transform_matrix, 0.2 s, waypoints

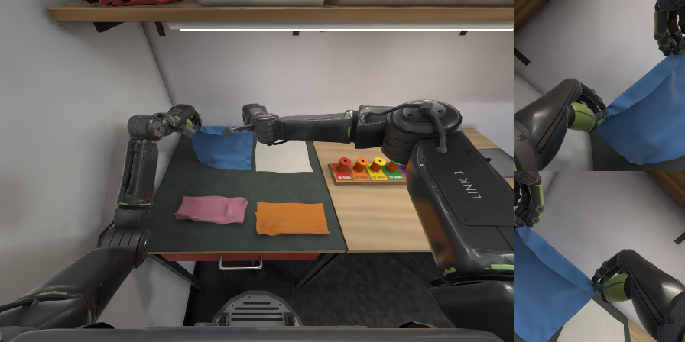R 670 32 1021, 49 12 -86, 84 21 50, 0, tips 15 43 123, 22 55 125, 4 53 124, -12 49 122, -28 52 110. L 669 223 1019, 48 -12 -87, -84 22 -49, 0, tips 16 -44 122, 21 -59 125, 4 -57 124, -13 -55 122, -28 -56 109. Base. Head 0 49. Camera 103 1 1414, 66 0 -75, 0 -100 0
right matrix: -0.239 0.839 0.488 0.670 0.971 0.207 0.120 0.032 -0.001 0.503 -0.864 1.021; gripper: 0.000; thumb: 0.015 0.043 0.123; index: 0.022 0.055 0.125; middle: 0.004 0.053 0.124; ring: -0.012 0.049 0.122; little: -0.028 0.052 0.110
left matrix: -0.249 -0.843 0.477 0.669 -0.968 0.216 -0.124 0.223 0.002 -0.493 -0.870 1.019; gripper: 0.000; thumb: 0.016 -0.044 0.122; index: 0.021 -0.059 0.125; middle: 0.004 -0.057 0.124; ring: -0.013 -0.055 0.122; little: -0.028 -0.056 0.109
base: 0.000 0.000 0.000
head: -0.001 0.850

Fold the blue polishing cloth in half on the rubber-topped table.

right matrix: -0.240 0.841 0.485 0.649 0.971 0.209 0.119 0.031 -0.001 0.500 -0.866 1.032; thumb: 0.016 0.052 0.120; index: 0.021 0.047 0.122; middle: 0.004 0.053 0.123
left matrix: -0.249 -0.843 0.476 0.647 -0.968 0.216 -0.125 0.222 0.003 -0.492 -0.870 1.029; thumb: 0.017 -0.050 0.119; index: 0.020 -0.053 0.123; middle: 0.004 -0.056 0.124
